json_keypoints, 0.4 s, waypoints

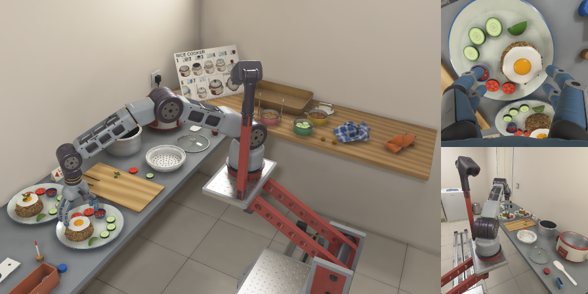R 670 612 87, 0 1 -100, 27 96 1, 105, tips 18 -59 147, 18 61 147, -18 61 147, -18 -61 147. Base. Camera -320 1442 1183, 37 -75 -55, -88 -47 4
{"arm": {"points": [669.9, 611.4, 206.8, 653.3, 552.3, 86.4, 686.4, 672.4, 87.3], "thumb": [18.3, -59.3, 146.7], "index": [18.4, 61.3, 147.1], "middle": [-18.4, 61.4, 147.0], "ring": [-18.4, -61.4, 146.8]}, "base": [0.0, 0.0, 0.000]}

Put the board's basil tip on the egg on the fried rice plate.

{"arm": {"points": [691.7, 537.7, 219.5, 667.4, 493.7, 99.5, 715.0, 582.4, 99.6], "thumb": [18.3, -50.4, 146.3], "index": [18.4, 44.3, 146.6], "middle": [-18.4, 44.4, 146.4], "ring": [-18.4, -44.4, 146.3]}}
